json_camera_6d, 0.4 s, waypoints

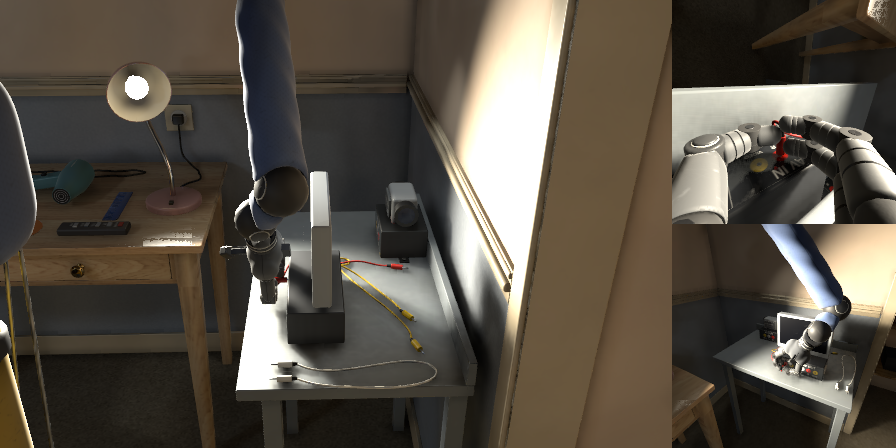R -134 116 1405, 3 47 88, 0 -88 47, 0, tips 0 -14 160, 15 3 159, -15 10 161. Base. Camera 787, 0 -89 -46
{"arm": {"position": [-0.134, 0.116, 1.405], "rotation": [-1.000, 0.017, 0.022, -0.005, -0.881, 0.473], "gripper": 0.000, "thumb": [0.000, -0.014, 0.160], "index": [0.015, 0.003, 0.159], "middle": [-0.015, 0.010, 0.161]}, "base": [0.000, 0.000, 0.000]}

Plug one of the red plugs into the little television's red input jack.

{"arm": {"position": [-0.125, 0.118, 1.404], "rotation": [-0.999, 0.026, 0.020, -0.011, -0.839, 0.544], "gripper": 0.001, "thumb": [0.000, -0.003, 0.153], "index": [0.015, -0.003, 0.155], "middle": [-0.015, 0.000, 0.155]}, "base": [0.000, 0.000, 0.001]}
